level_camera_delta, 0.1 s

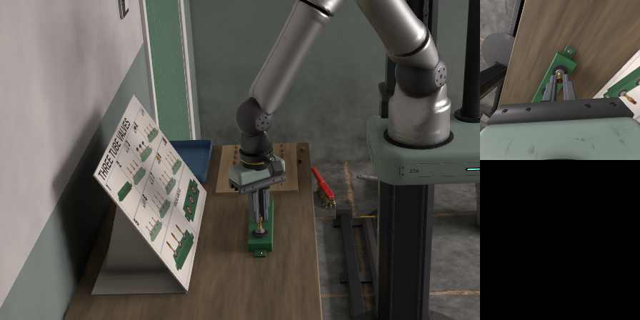R -7 822 1486, 0 100 0, -86 0 -51, 11. Base. Camera 893, -2 42 91, 100 6 0

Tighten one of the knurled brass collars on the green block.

R500500500499547499489 B500500500
